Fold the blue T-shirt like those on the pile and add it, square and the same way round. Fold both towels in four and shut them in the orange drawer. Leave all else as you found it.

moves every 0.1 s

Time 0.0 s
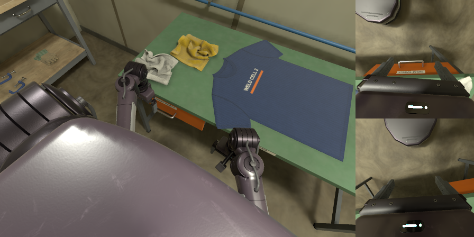C561 R545674295500600500421500561110e545625205 L459675363500600500421500562110e459625273 E538560

R500499499 L500499499
E492499
E471497
E440493
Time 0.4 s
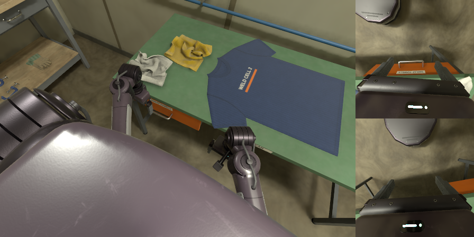C560 R540674298500600500417500556110e547625208 L450675360500600500417500556110e456625271 E534560

E408489
E381486
E361484
E352483
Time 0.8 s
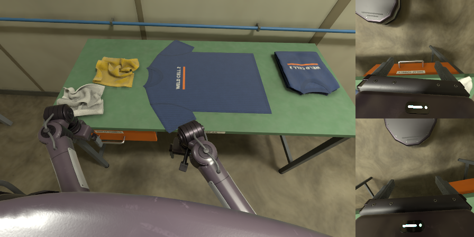C557 R501675310500600500400500507110e551626235 L392676318500600500400500507110e442626244 E504557

E353483
E366484
E388487
E419491
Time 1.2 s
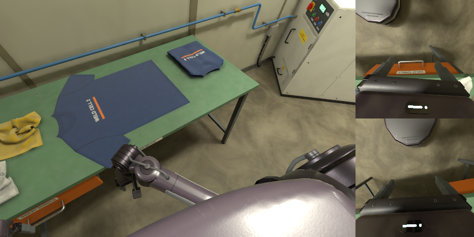C553 R457676298500600500412500452110e540628262 L361678247500600500412500452110e443628211 E472553

E453495
hold
hold
hold
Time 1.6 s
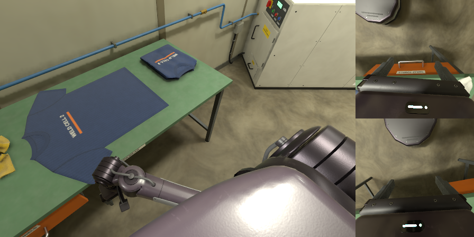C552 R449677293500600500418500443110e536628267 L360678231500600500418500443110e445628204 E465552

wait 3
E503501
E521508
E551520
E583533
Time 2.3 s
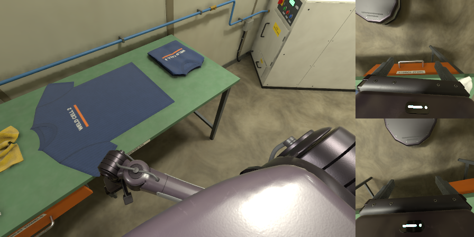C554 R455676297500600500414500450110e539627264 L360677242500600500414500449110e443627209 E470554

E604541
E606542
E588535
E555522
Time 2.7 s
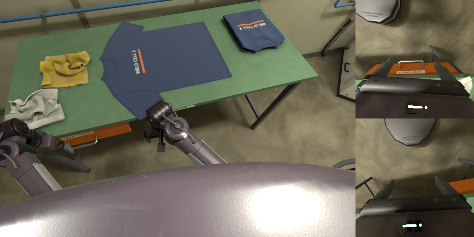C563 R484673310500600500401500486110e549624247 L376674296500600500401500486110e440624234 E492563

hold
hold
hold
R501500499
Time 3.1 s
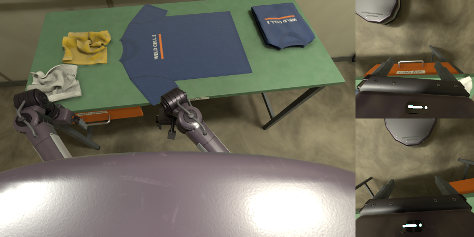C566 R495672312500600500400500500110e551623241 L386673313500600500400500500110e441623242 E500566

hold
hold
R503498500500502500500 L502498500500502500500
R505497502500505500497 L503496502500504500497
R508496504500508500500 L505495504500506500500
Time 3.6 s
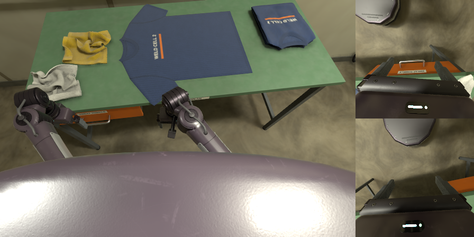C566 R496671313500600500400500505110e551623241 L387672314500600500400500504110e441623243 E500566

R511495506500511500500 L506494505500509500493
R514494508500514500500 L507493508500511500500
R516493510501515500493 L508491510501513500497
R518492511501516500500 L509491511501514501500
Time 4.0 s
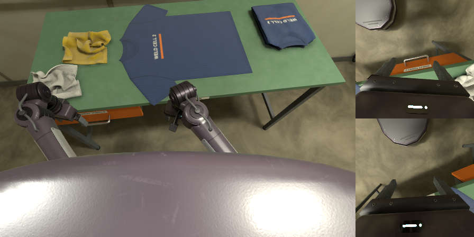C566 R502669317500600500404500527100e552623242 L390669318500600500402500522100e441623245 E500566

R519492512500517500497 L509491511500513501497
R520492513500517500500 L509490512500513500500
R521492513500516500496 L509490513500514500496
R522492514500516500500 L510491514500514500500
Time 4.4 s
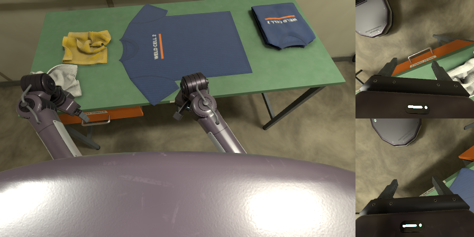C566 R511665323500600500414500550093e553623244 L393666324500600500409500542093e441622249 E500566

R522491515500517500497 L510490514500513500497
R523491514500517500500 L510490514500513500500
R523491515500516500497 L511490515500514500497
R524491516501516500500 L511489515500514500500
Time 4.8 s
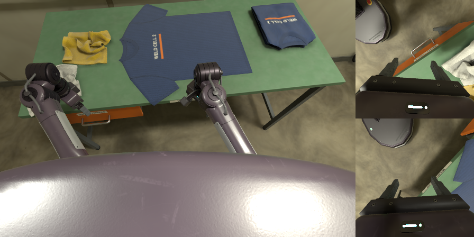C566 R521661331500600500429500571087e554622248 L398662331500600500420500560087e440621254 E500566

R525491516501516500495 L511489516500513500495
R526490517500516500500 L511489517501514500500
R527489518500515500496 L512489518501515500496
R529489520500514500500 L513489520500516500500
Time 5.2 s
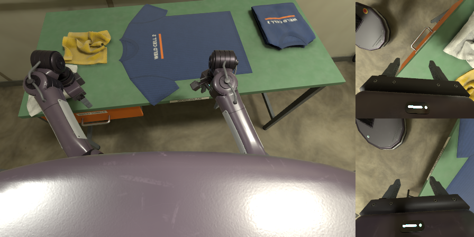C566 R531658338500600500446500584078e555621253 L402658338500600500433500574078e440619260 E500566

R531489521500513500495 L513488521500516500495
R532488522500512500500 L513487522500516500500
R534488523500513499495 L514487523500516500495
R535488524500513499500 L514488524500516500500
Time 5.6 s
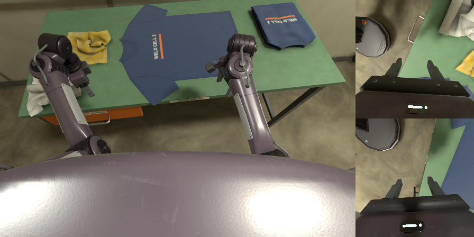C566 R547652349500600500467500594068e557618261 L408652349500600500457500590068e440615269 E500566

R535488525501512500496 L514488524500516500496
R535488525501512500500 L514487524500516500500
R535488524500512500496 L514487525501515500496
R535488524500511500500 L513488525501514500500
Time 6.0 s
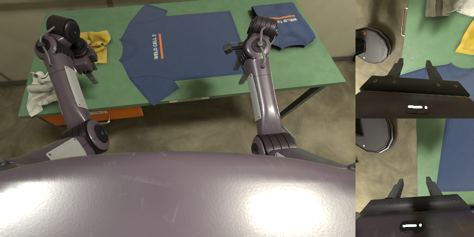C566 R562647360500600499484500599060e560613272 L414647361500600500479500598060e438610278 E500566

R534488524501511500497 L513489524500514500497
R529489521501509500500 L512490521500512500500
R524491517500507499500 L510491516501510500500
R518493512500506499500 L507493511501507500500
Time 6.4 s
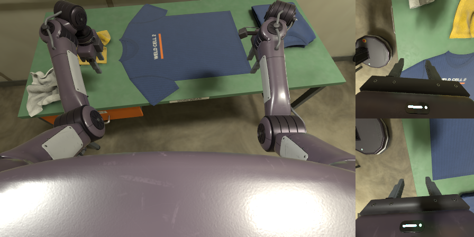C566 R574643369500600500497500600057e563606281 L419643369499600500497500600057e436604285 E500566

R512494507501504500500 L504494508500505500500
R506497503501502500500 L502496503
R502499500
hold
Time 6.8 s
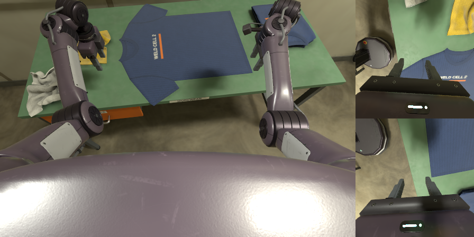C566 R576643371500600500500500600057e564604284 L419642371499600500500500600057e436602287 E500566

L500499499
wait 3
R500499498 L501499498
R500498497 L501498497
hold
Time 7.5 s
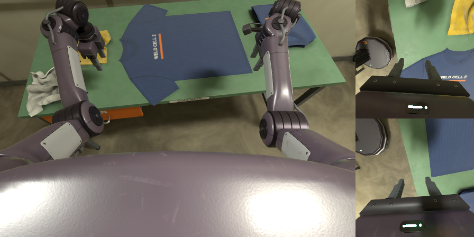C566 R576642371500600500500500600057e564605283 L420642371499600500500500600057e436602287 E500566

hold
hold
hold
B505496502
B513489506
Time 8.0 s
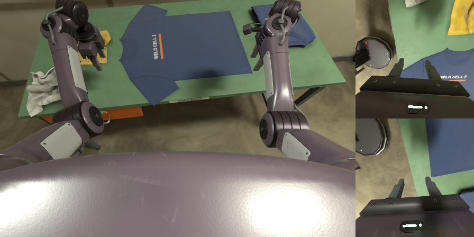C566 R577642371500600500500500600057e564605284 L420642371500600500500500600057e437602288 E500566

B521481510
B528474513
B535469516
B540465518
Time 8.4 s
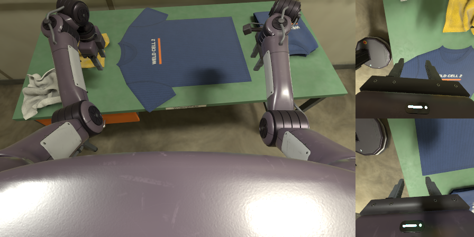C566 R577642372500600500500500600057e564604285 L420642372499600500500500600057e436602288 E500566

B542464519
B541464519
B539466518
B535469516
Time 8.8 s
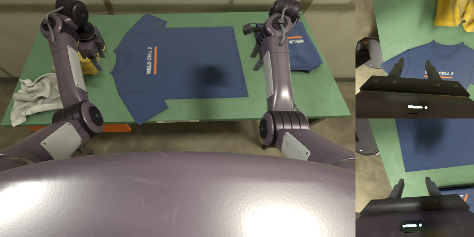C566 R576643371500600500500500600057e563605283 L419642371499600500500500600057e436602286 E500566

B530474514
B523480511
B515487507
hold
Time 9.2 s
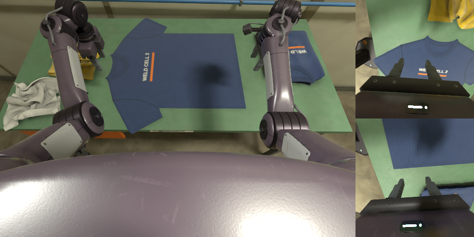C566 R576643370500600500500500600057e563605282 L419642370499600500500500600057e435602285 E500566

hold
hold
hold
hold
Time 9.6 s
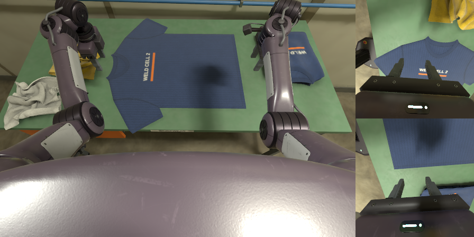C566 R577642371500600501500499600057e565605284 L420642371500600500500500600057e437602288 E500566

hold
hold
hold
hold
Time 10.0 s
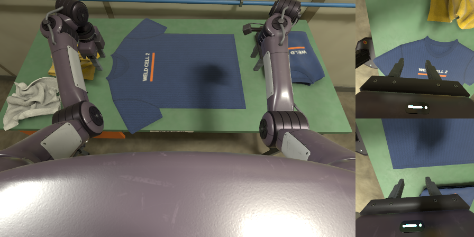C566 R576642371500600500500500600057e564605283 L419642371499600500500500600057e436602287 E500566

hold
hold
R500503499e499500504 L500503499e497501503
R500509499e499507504 L500509499e497507503
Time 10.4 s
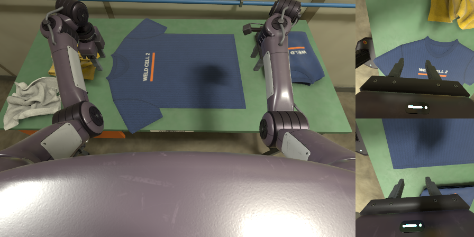C566 R576642371500600500500500600057e564605284 L420642371499600500500500600057e436602287 E500566

R500515499e499514503 L500515499e497514502
R500521499e498518503 L500520499e496518502
R500526499e497520502 L500526498e495520501
R500523499e498519502 L500523498e496519501
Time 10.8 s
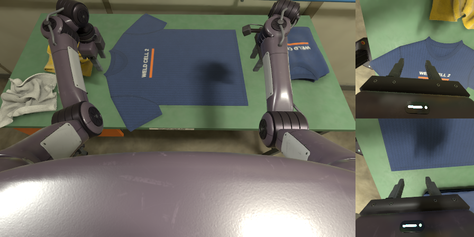C566 R576644371500600500500500600057e563605283 L419644371499600500500500600057e435602287 E500566

R500519498e499517503 L500519498e497518502
R500518498e499517503 L501518499e498517503
R500519499e499518503 L501520499e497517503
R500519499e499518504 L500519499e497518503
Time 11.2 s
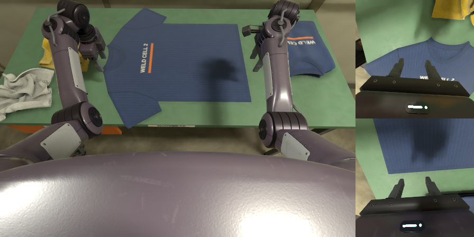C566 R576644371500600500500500600057e563605283 L420644371499600500500500600057e435602287 E500566

R500520499e499518504 L500519498e498519502
R500520499e499518503 L500519498e498519502
R500519499e499518503 L500519498e497518502
R500515498e500517503 L500516499e498517503
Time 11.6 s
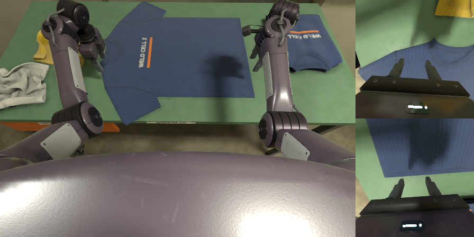C566 R576644371500600500500500600057e563605283 L419644371499600500500500600057e435602287 E500566

R500509498e501514504 L500510499e499514504
R500503499
hold
hold
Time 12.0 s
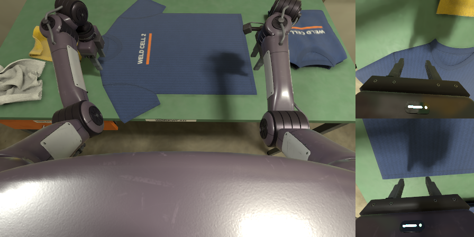C566 R576642371500600500500500600057e564604284 L419642371499600500500500600057e436602287 E500566

hold
hold
R500505498500500500497 L499505499500500500497
R500511497 L499511498
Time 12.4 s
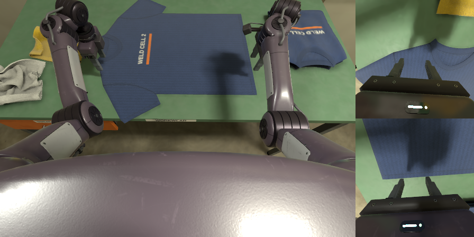C566 R576643371500600500500500600057e564605284 L419643371499600500500500600057e435602287 E500566

R501519497 L498519498
R501523497 L497523498
R500520496 L497520499
R500513497 L498513499
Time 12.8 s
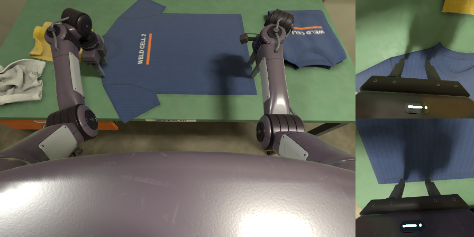C566 R577652370500600500500500600054e562606282 L418652371499600500500500600054e432603286 E500566

R501507498 L499506498
R501502498
L500499498500500499497
R500499499500500500497 L501499499500500499497
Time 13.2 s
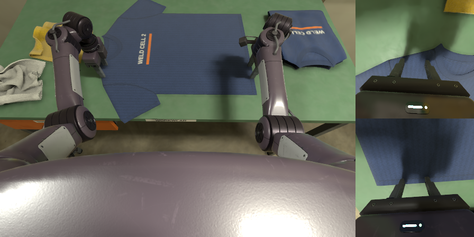C566 R577654370500600500500500600054e562607281 L418654371500600500500500600054e431603285 E500566

R500499499500500500497 L501499499
hold
hold
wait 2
R500500499 L500500499
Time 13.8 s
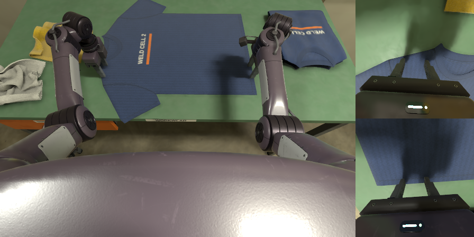C566 R577654370500600500500500600051e562607282 L418654371500600500500500600051e431603285 E500566

R500501499
L500500499
R500500498 L500500498
R500500498 L500501498
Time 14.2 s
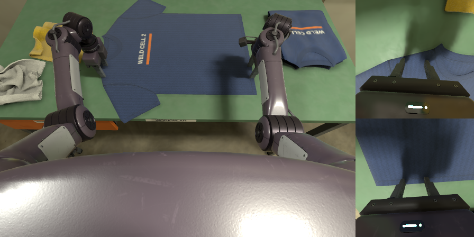C566 R577654370500600500500500600051e562607281 L418654371500600500500500600051e431603285 E500566

R500501499
hold
R500500499 L501500499
R500500499 L501501499
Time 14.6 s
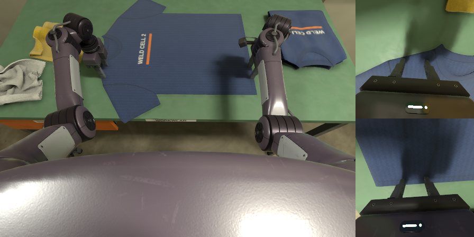C566 R577655370500600500500500600051e561607282 L418655371500600500500500600051e431603285 E500566

R500501498
L500500499
R500501499 L500500499
L500501499
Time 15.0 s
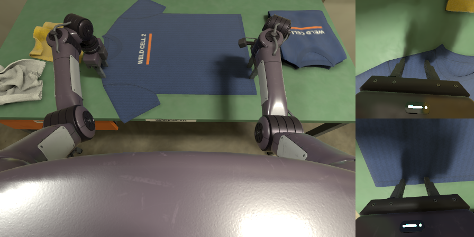C566 R577655370500600500500500600051e561607282 L418656371500600500500500600051e431603285 E500566

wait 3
R500501499 L501501498
L501502498
R500501499
R500502499
hold
L500503498
hold
hold
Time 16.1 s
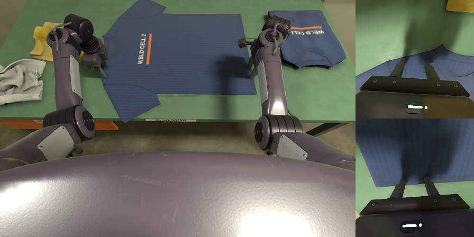C566 R577656370500600500500500600051e561607282 L418656372500600500500500600051e430603286 E500566

L501502498
hold
R500502499500500500494 L500502498500500501494
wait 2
L501503499
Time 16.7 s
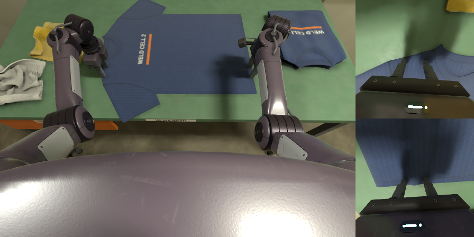C566 R577656370500600500500500600045e561606282 L418656372500600500500500600045e430603286 E500566

hold
L501502498
R500501499500500500495 L500502498500500500495
hold
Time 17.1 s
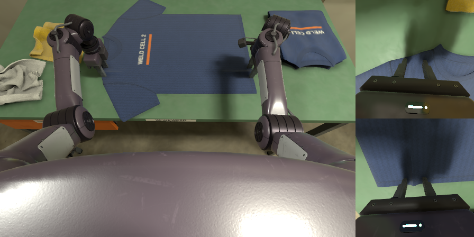C566 R577656370500600500500500600040e561606282 L418656372500600500499500600040e430603286 E500566

R500502498
L501502498
R500502499500500500495 L501502498499500500495
hold
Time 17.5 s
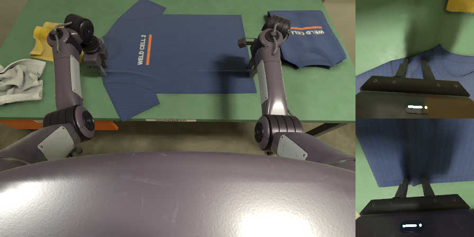C566 R577656370500600500500500600036e561607282 L418656372500600500499500600035e430603286 E500566

hold
hold
R500502498500500500494 L500502498500501500494
hold
hold
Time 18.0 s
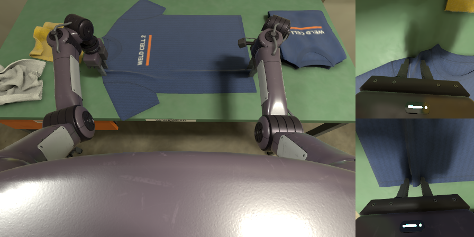C566 R577656370500600500500500600030e561607282 L418656372500600500500500600030e430603286 E500566

hold
R500502499500500500495 L501502498500500500495
L501503498
hold
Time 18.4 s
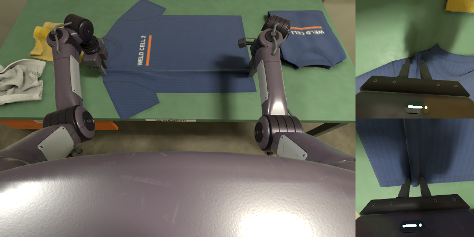C566 R577656370500600500500500600025e561607282 L418656372500600501500499600025e430603286 E500566

hold
R500503499500500500494 L501503498499500500494
hold
hold
hold
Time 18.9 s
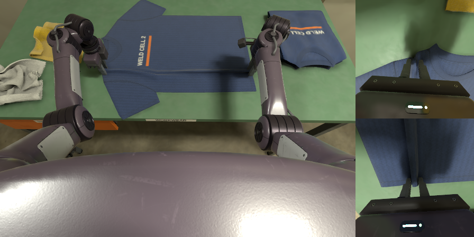C566 R577656370500600500500500600020e561607282 L418656372500600500500500600019e430603286 E500566

R500502498500500500495 L501502498500500500495
hold
L501503498
hold
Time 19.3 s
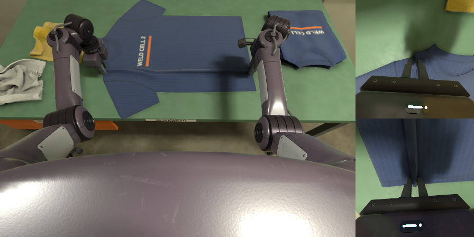C566 R577656370500600500500500600015e561607282 L418656372500600501499499600015e430603286 E500566

R501503499500500501495 L500503498499500500494
hold
hold
hold
R500502499499500500496 L501502498500500500497
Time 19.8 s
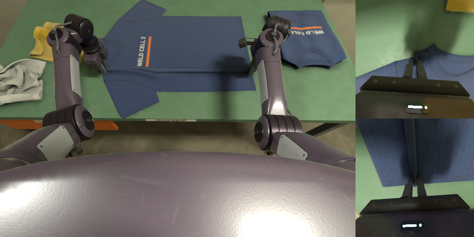C566 R577656370499600501500499600011e561607282 L418656372500600500499500600009e430603286 E500566

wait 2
R500503498 L501503497
hold
R500502498
R500502499500500500500 L501502498
hold
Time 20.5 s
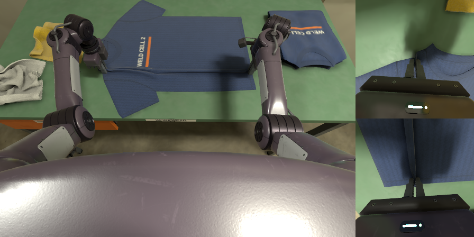C566 R577656370500600500500500600005e561606282 L418656372500600501499500600005e430603286 E500566

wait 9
L501503498
hold
hold
L500502498
hold
hold
hold
hold
hold
hold
hold
L501503498
hold
hold
L501502498
hold
hold
hold
hold
L500503498
hold
hold
L501502498
hold
hold
L501503498
hold
hold
hold
hold
L501502498
hold
hold
hold
L501503498
hold
hold
hold
hold
L501502498
hold
hold
hold
L501503498
hold
hold
hold
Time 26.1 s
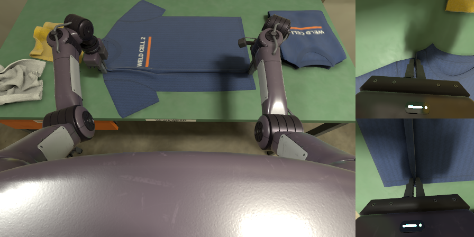C566 R577656370500600500500500600005e561606283 L418656372500600500499500600005e430603286 E500566

Le502503497
Le504505494
hold
Le502504496
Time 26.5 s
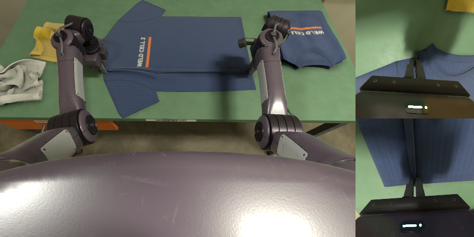C566 R577656370500600500500500600005e561606283 L418656372500600500499500600005e432605284 E500566

hold
Le502503497
L500503498
hold
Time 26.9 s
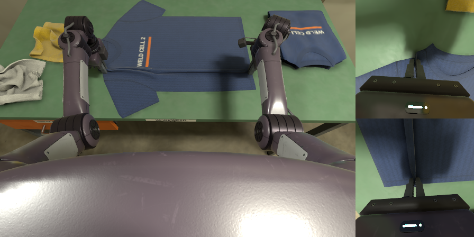C566 R577656370500600500500500600005e561606283 L418656372500600500499500600005e433607282 E500566

hold
R500498498501500500500 L500498498
R500492498 L500492498501501500500
R501484499502500500500 L500484498
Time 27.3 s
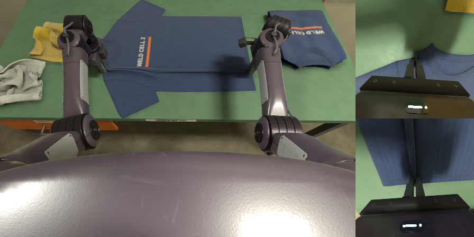C566 R577654370500600500500500600005e561607281 L418654371500600501500499600005e433607281 E500566

R501476499503500500500 L500477498502500501500
R501471498504500500500 L500470498503500501500e498499500
R501466498504500499500 L500466498504500500500e497499500
R501465498504500499500 L500464498505500500500
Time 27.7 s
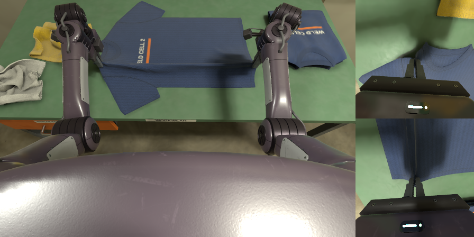C566 R577642370500600506500494600005e564607280 L418643371500600505500495600005e433608280 E500566

R501465498505500500500 L500464498505500500500
R500465498509500500500 L500465497508500500500
R500465497512500500500 L500465496511500500500
R500465495512500500500 L500466494512500500500
